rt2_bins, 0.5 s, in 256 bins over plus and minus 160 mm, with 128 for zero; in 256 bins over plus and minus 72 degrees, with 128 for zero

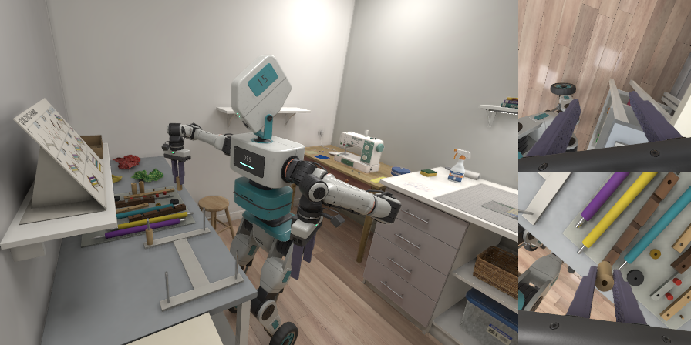R 309 -326 182, -1 3 -100, 36 -93 -3, 25. L 301 450 175, 0 0 -100, 97 26 0, 80. Base. Camera 858 813 709, -65 -67 -35, -74 67 7

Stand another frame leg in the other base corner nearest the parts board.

0 126 219 138 126 127 124 223 128 128 128 128 128 128 95 128 128 128
